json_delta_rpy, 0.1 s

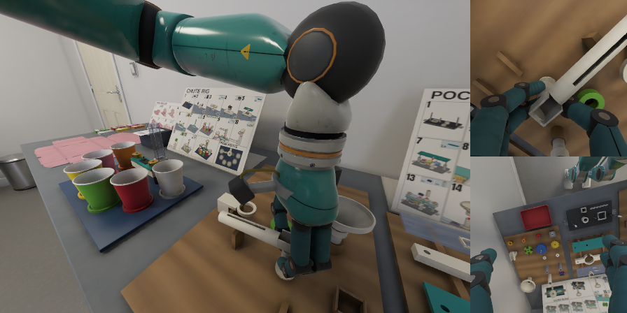R 285 -332 370, 0 0 -100, 0 100 0, 126, tips 0 -75 146, 12 74 147, -12 74 147. L 332 122 54, 0 0 -100, 59 81 0, 6, tips 0 11 145, 12 -12 147, -12 -11 146. Base. Head 46 24. Camera 173 66 269, 64 66 -41, 72 -70 0

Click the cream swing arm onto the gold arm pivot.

{"left": {"position": {"x": 0.0, "y": 0.0, "z": 16.2}, "grip": 0.00, "thumb": {"thumb_x": 0.0, "thumb_y": -1.1, "thumb_z": -1.0}, "index": {"index_x": 0.0, "index_y": 1.0, "index_z": -0.9}, "middle": {"middle_x": 0.0, "middle_y": 0.9, "middle_z": -0.5}}}
